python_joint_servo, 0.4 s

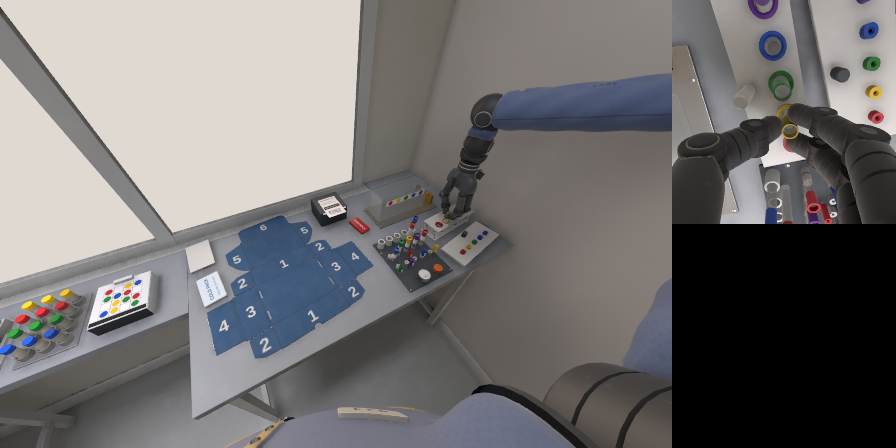R joints 121 59 -134 101 -72 13 -62, 708 -533 98, -5 1 -100, -99 -15 4, 3, tips 0 -12 177, 15 13 179, -15 13 178. Torso joints 750. Base. Camera 137 -20 669, 70 -10 -71, -14 -99 -1
arm.servo_j([2.109, 1.038, -2.343, 1.760, -1.261, 0.235, -1.075])
arm.gripper.move(0.003)
arm.move_thumb(0.000, -0.012, 0.177)
arm.move_index(0.015, 0.013, 0.179)
arm.move_middle(-0.015, 0.013, 0.178)
torso.move(0.750)
base.move(0.000, 0.000, 0.000)

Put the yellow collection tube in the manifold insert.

arm.gripper.move(0.015)
arm.move_thumb(0.000, -0.020, 0.177)
arm.move_index(0.015, 0.020, 0.179)
arm.move_middle(-0.015, 0.021, 0.178)
